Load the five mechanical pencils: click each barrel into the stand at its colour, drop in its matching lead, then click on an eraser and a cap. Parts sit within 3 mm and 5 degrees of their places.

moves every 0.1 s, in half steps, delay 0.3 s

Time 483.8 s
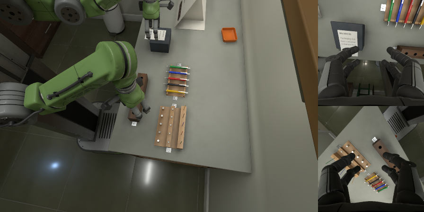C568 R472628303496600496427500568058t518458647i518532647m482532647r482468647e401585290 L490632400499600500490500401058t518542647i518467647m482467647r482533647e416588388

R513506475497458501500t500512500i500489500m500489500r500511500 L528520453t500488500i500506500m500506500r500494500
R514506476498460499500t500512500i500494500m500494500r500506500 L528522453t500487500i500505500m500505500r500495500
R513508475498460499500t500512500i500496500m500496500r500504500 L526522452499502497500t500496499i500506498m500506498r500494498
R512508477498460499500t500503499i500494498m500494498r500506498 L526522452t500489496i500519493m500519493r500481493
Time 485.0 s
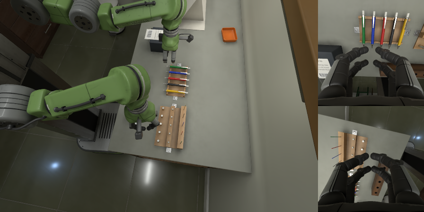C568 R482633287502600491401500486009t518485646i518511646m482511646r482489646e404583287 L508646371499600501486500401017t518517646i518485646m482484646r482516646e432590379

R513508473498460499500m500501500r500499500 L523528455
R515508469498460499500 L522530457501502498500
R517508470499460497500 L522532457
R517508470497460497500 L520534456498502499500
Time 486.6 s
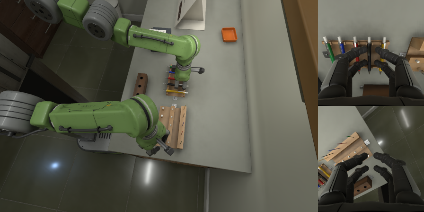C568 R491638272510599491433500426012t518485646i518514647m482514647r482486647e407584284 L520666349500600500482500402017t518517647i518484646m482484646r482516646e446589369

R495498502 L495496502
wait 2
R497498501
hold
L497502501
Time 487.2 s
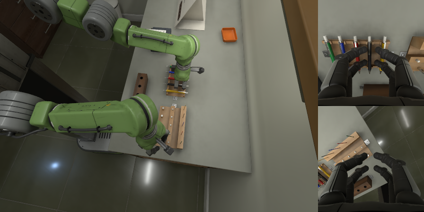C568 R490637273511599491433500426012t518485646i518514647m482514647r482486647e407584284 L520666349500600500482500402017t518517647i518484646m482484646r482516646e446589369

L497512503
L493524506500498500500
L492526508
L493520506500498500500
L497510503
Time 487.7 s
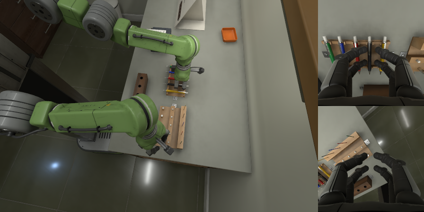C568 R490637273510599491433500426012t518485646i518514647m482514647r482486647e407584284 L520667350500600500483500402017t518517647i518484646m482484646r482516646e446589369

L497502501
hold
hold
hold
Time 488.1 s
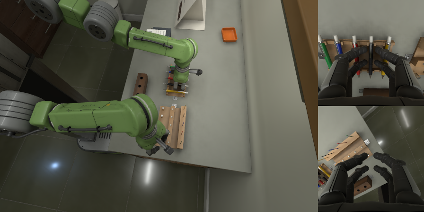C568 R490637273510599491433500426012t518485646i518514647m482514647r482486647e407584284 L519671350500600500484500401017t518517647i518484646m482484646r482516646e446590369

hold
Lt500495500i500504500m500504500r500496500
hold
Lt500495500
Lt500495500i500504500m500504500r500496500
Lt500499500i500504500m500504500r500496500
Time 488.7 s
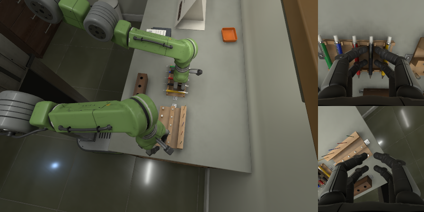C568 R490637273510599491433500426012t518485646i518514647m482514647r482486647e407584284 L519671350500600500484500401011t518513647i518486646m482486646r482514646e446590369

Lt500501499i500499500m500499500r500496500
L497500501t500496498i500504498m500504498r500497498
Lt500491497i500510496m500510496r500491496
Lt500487495i500516493m500516493r500485493
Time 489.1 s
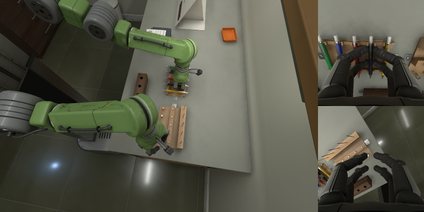C568 R490637273510599491433500426012t518485646i518514647m482514647r482486647e407584284 L519671350500600500484500401009t518512647i518487647m482487647r482512647e446590369

Li500517493m500516493r500484493
L497488501i500516493r500485493
L497470501
L497448497500510500500
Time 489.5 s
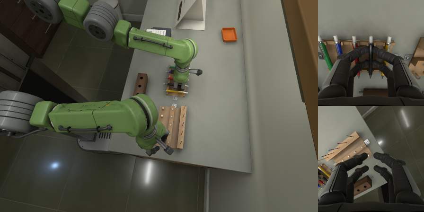C568 R490637273510599491433500426012t518485646i518514647m482514647r482486647e407584284 L519671350500600500484500401005t518510646i518489646m482489646r482510646e446590369

L491430490500530500500
L484426480499544497500
L478434474495550491500
L474448468490550483500
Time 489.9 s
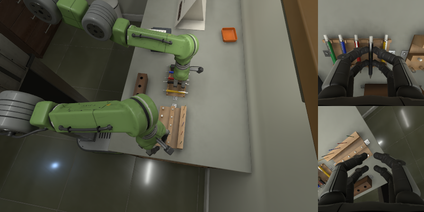C568 R491637273510599491433500426012t518485646i518514647m482514647r482486647e407583284 L519662350500600500475500403005t518510646i518489646m482489646r482510646e444589369

L471460466484550476500
L469470465478548474500
L468474467474546474500
L468478467471544477500
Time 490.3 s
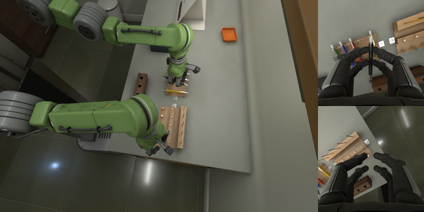C568 R490637273510599491433500426012t518485646i518514647m482514647r482486647e407583284 L514651343511599492443500418005t518510646i518489646m482489646r482510646e433593370

Re503498499 L467482469468542478500e451538525
L467486469465540479500
L467488469462540482500
L467488469459540485500
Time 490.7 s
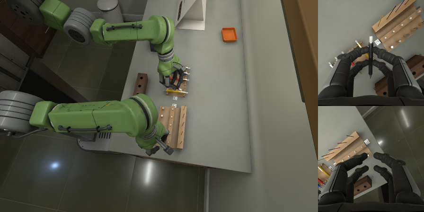C568 R490637273510599491433500426012t518485646i518514647m482514647r482486647e407583284 L508646335522592468420498439005t518510646i518489646m482489646r482510646e421600375

L465492470455538488500
L463492469454536490500
L461494469454536492500
L457496467450528495500
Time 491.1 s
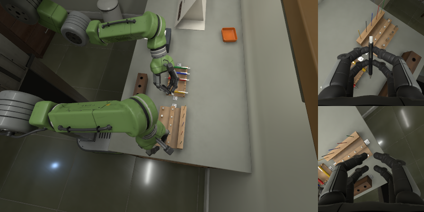C568 R490637273510599491433500426012t518485646i518514647m482514647r482486647e407583284 L502643328519576438407495465005t518510646i518489646m482489646r482510646e414605380

L449498466445514497500t500488494r500486494
L440500467442504498500
L431502467440500499500
L428502470442498500500
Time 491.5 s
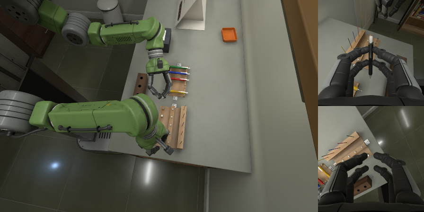C568 R491637273510599491433500426012t518485646i518514647m482514647r482486647e407583284 L493641320509550414401492485005t518510646i518489646m482489646r482510646e411609382

L426504474445498501500
L430504482458500502500
L433506489473500502500
L441504497486500503500
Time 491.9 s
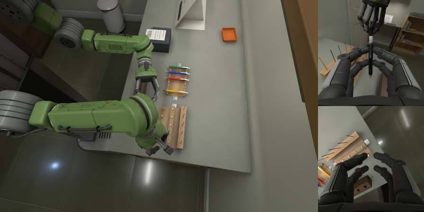C568 R490637273510599491433500426012t518485646i518514647m482514647r482486647e407583284 L479640314510513401401487489005t518509646i518489646m482489646r482510646e398614383

L452502502
L467500501
hold
L496500500
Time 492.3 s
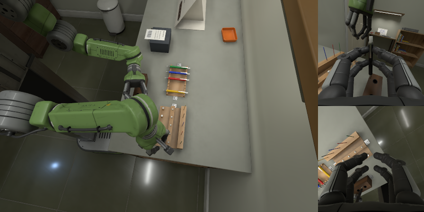C568 R490637273510599491433500426012t518485646i518514647m482514647r482486647e407583284 L468641313510501401402484490005t518509646i518489646m482489646r482510646e388616384

hold
hold
hold
hold
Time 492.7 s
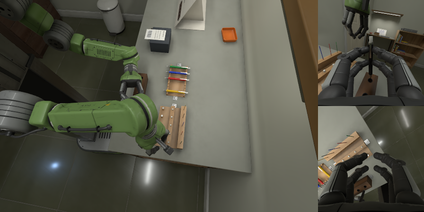C568 R490637273510599491433500426012t518485646i518514647m482514647r482486647e407583284 L466641313510500400402484490005t518509646i518489646m482489646r482510646e387616384

hold
Re500492500 L494510500e504488500
L491522501501500498500
L491526501
L493526501503500499500
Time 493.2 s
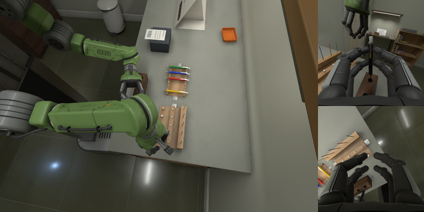C568 R490637273510599491433500426012t518485646i518514647m482514647r482486647e407583284 L466641313510500400402484490005t518509646i518489646m482489646r482510646e387615384

L496518500
L496516500
L496512500
L497508501
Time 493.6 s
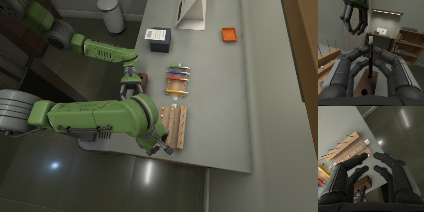C568 R490637273510599491433500426012t518485646i518514647m482514647r482486647e407582284 L464646313510501400402486490005t518509646i518489646m482489646r482510646e388615384

hold
L500500500499500497500t500488494r500487494
L496500500501500492500
L492502499502500486500
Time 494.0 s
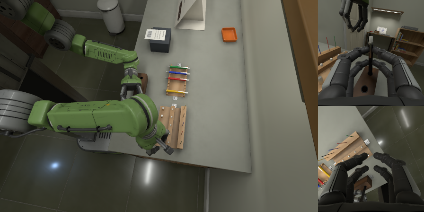C568 R490637273510599491433500426012t518485646i518514647m482514647r482486647e407582284 L464649313510501400402486490005t518509646i518489646m482489646r482510646e389615384

L487502499501500481500
L487502499502500479500
L489502500502500486500
L494504500500500494500
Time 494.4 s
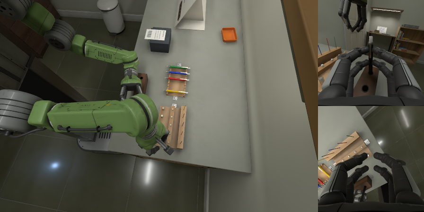C568 R490637273510599491433500426012t518485646i518514647m482514647r482486647e407582284 L463649313510501400401492490005t518509646i518489646m482489646r482510646e388616384

hold
hold
hold
L498498499500500500500
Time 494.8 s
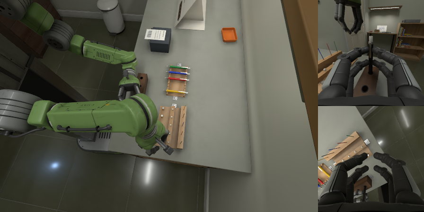C568 R490637273510599491433500426012t518485646i518514647m482514647r482486647e407582284 L462649312510501401401501490005t519509646i518489646m482489646r482510646e387616384

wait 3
L497500501t500490496i500513495m500513495r500489496
Lt500496498i500506498m500505498r500495498
Lt500501500i500499500m500499500r500501500
Lt500501500
Lt500501500i500499500m500499500r500501500
Lt500502500i500498500m500498500r500502500
Lt500503500i500497500m500497500r500503500
hold
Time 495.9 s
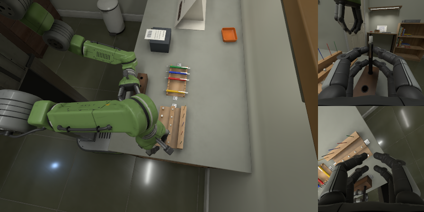C568 R490637273510599491433500426012t518485646i518514647m482514647r482486647e407582284 L462649313510501400401501490010t519512646i518486647m482486646r482512646e387616384

Lt500503500r500503500
Lm500499500
L500496500t500502500m500499500r500502500
L500472500i500499500
L498442499
L498424499
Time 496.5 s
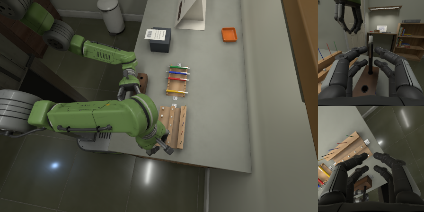C568 R490637273510599491433500426012t518485646i518514647m482514647r482486647e407582284 L462649312510501400401501490016t519516646i518484647m482484646r482516646e387616384

L498420499
L502434501
L506454500
L514476502
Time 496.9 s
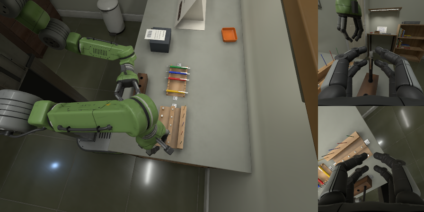C568 R490637273510599491433500426012t518485646i518514647m482514647r482486647e407582284 L462636312510501401401501490018t519516646i518483647m482483646r482517646e382613385

L523486503
L518496503
L508502501
L500508500
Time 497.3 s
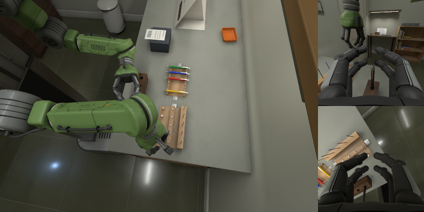C568 R490637273510599491433500426012t518485646i518514647m482514647r482486647e407582284 L465629313510501401401501490018t519516646i518483647m482483646r482517646e384613385

L498512499
L498516499
L497518501
L497522501r500501501
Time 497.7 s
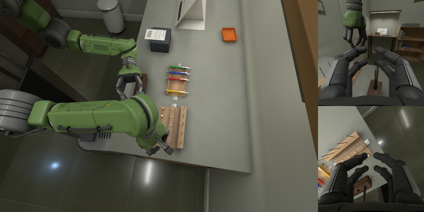C568 R490637273510599491433500426012t518485646i518514647m482514647r482486647e407582284 L467631313510501400400501490018t519516646i518483647m482483646r482517646e386613384

L498524499
L496526498
L494532498r500503501
L493536497
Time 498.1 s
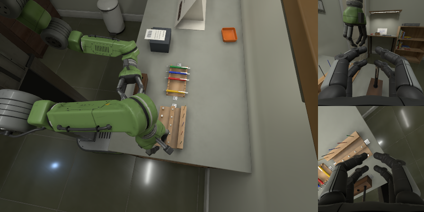C568 R490637273510599491433500426012t518485646i518514647m482514647r482486647e407582284 L467633313510500401401501490018t519516646i518483647m482483646r482515646e387614384

L494536498
L494530498r500504502
Lr500505502
hold
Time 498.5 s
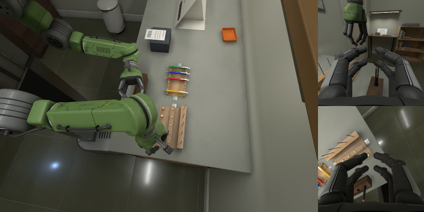C568 R490637273511599491433500426012t518485646i518514647m482514647r482486647e407582284 L467636313510499401401501490018t519516646i518483647m482483646r482515646e388614384

hold
L493498497
L499484497r500505501
L532480500503500499500r500506502
L570486508507500499500r500502500
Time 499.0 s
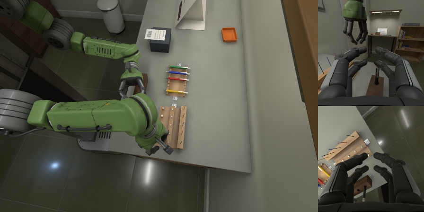C568 R490637273510599491433500426012t518485646i518514647m482514647r482486647e407582284 L467637313510500401401501490018t519516646i518483647m482483646r482515646e388614384

L592496528525500502500r500498499
L596500546546500504500r500497499
L587502558559500505500
L572504560562498506500
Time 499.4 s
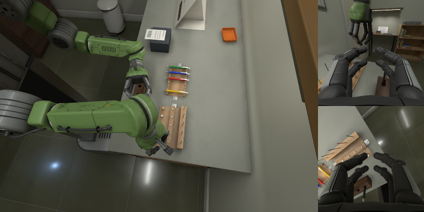C568 R490637273510599491433500426012t518485646i518514647m482514647r482486647e407582284 L479635315509508401400501491018t519516646i518483647m482483646r482519647e398613383

L562506560562494506500
L553506559562490508500
L545508553557480509500
L538510548552468511500
